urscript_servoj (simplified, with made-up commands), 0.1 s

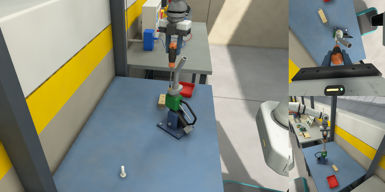R joints 4 15 96 0 70 100, 558 -35 402, 0 0 -100, -97 24 0, 33. Torso joints 511. Base. Camera 448 816 744, 22 -81 -55, -97 -26 0
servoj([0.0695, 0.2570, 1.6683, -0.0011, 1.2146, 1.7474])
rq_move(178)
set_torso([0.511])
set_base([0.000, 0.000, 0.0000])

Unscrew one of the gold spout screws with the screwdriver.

servoj([0.0680, 0.2510, 1.6761, 0.0004, 1.2094, 2.2791])
rq_move(201)
